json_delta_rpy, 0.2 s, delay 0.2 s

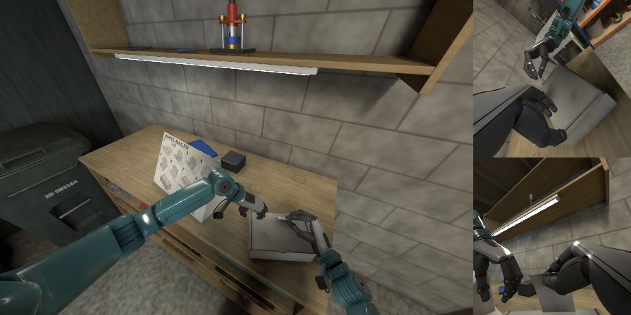R 456 -104 163, 49 81 -32, 74 -19 65, 0, tips 16 41 123, 21 50 125, 4 55 124. L 465 30 132, 17 2 -98, -13 99 0, 37, tips 15 -21 125, 21 -73 125, 4 -73 126. Base. Head 11 37. Camera 114 17 674, 78 16 -61, 20 -98 0

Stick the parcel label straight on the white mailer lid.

{"right": {"position": {"x": -2.6, "y": 1.0, "z": -4.6}, "rotation": {"roll": 0.4, "pitch": -2.5, "yaw": 2.5}}, "left": {"position": {"x": 6.1, "y": -19.2, "z": -1.2}}}
